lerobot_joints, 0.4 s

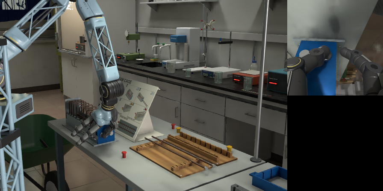R joints 51 42 -18 129 66 42 100, 343 -361 52, 33 31 -89, -68 73 0, 20, tips 0 -23 176, 30 125 157, 0 20 178, -30 125 157. Torso joints 609. Base. Camera -1213 -828 621, 96 16 -23, 16 -99 0
{"j1.pos": 50.6, "j2.pos": 42.1, "j3.pos": -18.5, "j4.pos": 128.7, "j5.pos": 65.6, "j6.pos": 42.4, "j7.pos": 99.6, "grip.pos": 13, "thumb_x.pos": 0.0, "thumb_y.pos": -22.7, "thumb_z.pos": 176.1, "index_x.pos": 30.3, "index_y.pos": 124.6, "index_z.pos": 156.9, "middle_x.pos": 0.0, "middle_y.pos": 20.5, "middle_z.pos": 178.1, "ring_x.pos": -30.3, "ring_y.pos": 124.8, "ring_z.pos": 156.7, "t1.pos": 608.6, "forward.pos": 0.0, "left.pos": 0.0, "turn_left.pos": 0.0}

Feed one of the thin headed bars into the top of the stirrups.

{"j1.pos": 53.5, "j2.pos": 42.8, "j3.pos": -22.5, "j4.pos": 123.4, "j5.pos": 59.0, "j6.pos": 47.9, "j7.pos": 101.7, "grip.pos": 0, "thumb_x.pos": 0.0, "thumb_y.pos": -14.3, "thumb_z.pos": 173.6, "index_x.pos": 30.3, "index_y.pos": 121.2, "index_z.pos": 159.8, "middle_x.pos": 0.0, "middle_y.pos": 9.3, "middle_z.pos": 174.1, "ring_x.pos": -30.3, "ring_y.pos": 121.3, "ring_z.pos": 159.7, "t1.pos": 608.7, "forward.pos": 0.1, "left.pos": 0.0, "turn_left.pos": 0.0}
